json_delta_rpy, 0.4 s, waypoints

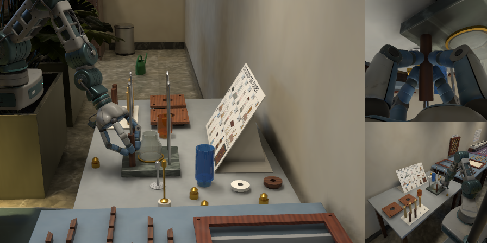R 583 -342 809, 53 -30 -79, 84 33 44, 19, tips 0 -18 156, 18 0 156, 0 20 158, -20 0 158. Base. Camera 797 -1820 1459, -3 94 -35, 100 3 0

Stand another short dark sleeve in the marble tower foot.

{"arm": {"position": {"x": -0.7, "y": 0.3, "z": -1.0}, "rotation": {"roll": 0.0, "pitch": 0.0, "yaw": -0.1}, "grip": 0.29, "thumb": {"thumb_x": 0.0, "thumb_y": -20.2, "thumb_z": 0.1}, "index": {"index_x": 20.3, "index_y": 0.0, "index_z": 0.2}, "middle": {"middle_x": 0.0, "middle_y": 19.1, "middle_z": -1.6}, "ring": {"ring_x": -18.9, "ring_y": 0.0, "ring_z": -1.6}}}
